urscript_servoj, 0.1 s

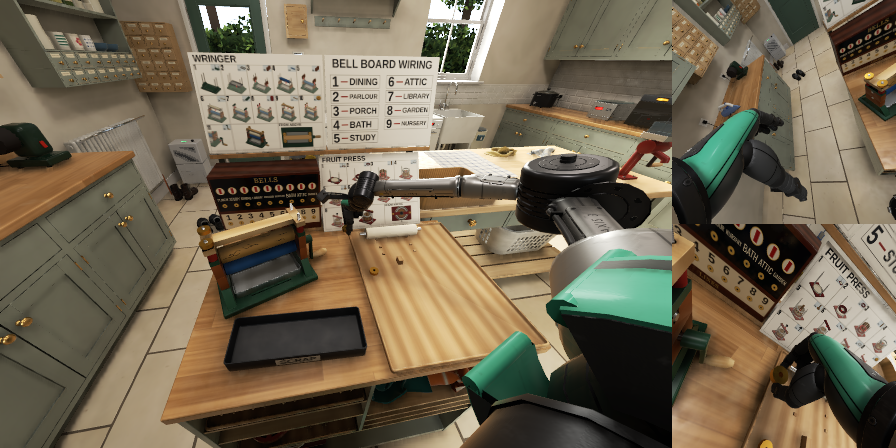R joints 95 62 -110 91 -124 52 -114, 574 -366 134, 1 0 -100, 94 -35 1, 13, tips 15 26 124, 15 64 125, 6 45 62, -10 42 56, -22 42 51. L joints 7 120 24 105 113 -74 26, 420 338 505, 0 0 -100, -100 0 0, 96, tips 15 12 123, 21 -106 124, 4 -106 125, -13 -107 122, -28 -104 102. Torso joints 360. Base. Head -29 35. Camera 90 -43 573, 70 -40 -59, -49 -87 1
servoj([1.6548, 1.0845, -1.9133, 1.5903, -2.1695, 0.9131, -1.9898]) # right
rq_move(221) # right
set_thumb([0.015, 0.026, 0.124]) # right
set_index([0.015, 0.064, 0.125]) # right
set_middle([0.006, 0.045, 0.062]) # right
set_ring([-0.010, 0.042, 0.056]) # right
set_little([-0.022, 0.042, 0.051]) # right
servoj([0.1259, 2.0967, 0.4268, 1.8262, 1.9700, -1.2970, 0.4509]) # left
rq_move(0) # left
set_thumb([0.015, 0.012, 0.123]) # left
set_index([0.021, -0.106, 0.124]) # left
set_middle([0.004, -0.106, 0.125]) # left
set_ring([-0.013, -0.107, 0.122]) # left
set_little([-0.028, -0.104, 0.102]) # left
set_torso([0.360])
set_base([0.000, 0.000, 0.0000])
set_head([-0.5121, 0.6092])

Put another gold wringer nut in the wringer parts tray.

servoj([1.5837, 1.1394, -1.9464, 1.5796, -2.2295, 0.8026, -1.9750]) # right
rq_move(255) # right
set_thumb([0.016, 0.041, 0.120]) # right
set_index([0.017, 0.049, 0.121]) # right
set_middle([0.006, 0.044, 0.063]) # right
set_ring([-0.010, 0.043, 0.056]) # right
servoj([0.1252, 2.0951, 0.4243, 1.8299, 1.9668, -1.2944, 0.4527]) # left
set_torso([0.362])
set_base([0.000, 0.000, -0.0005])
